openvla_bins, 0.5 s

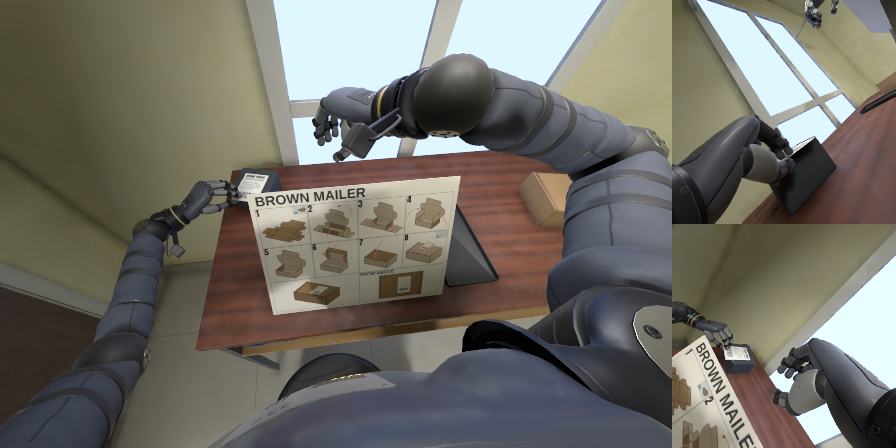R -9 -138 417, -25 31 92, -61 -78 10, 24, tips 15 27 124, 21 66 125, 4 67 126, -13 67 122, -28 69 109. L -295 -77 685, 64 -14 75, -40 78 48, 4, tips 15 -37 124, 21 -56 126, 4 -57 125, -12 -53 122, -28 -53 109. Base. Head -16 54. Camera 1407, 0 -59 -81

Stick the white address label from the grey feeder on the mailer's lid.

128 128 128 128 128 128 65 128 128 128 128 128 128 128 128 128 128 128 128 128 128 128 128 121 118 128 128 128 0 128 121 126 127 132 127 128 131 128 128 128 128 128 128 128 128 128 128 128 128
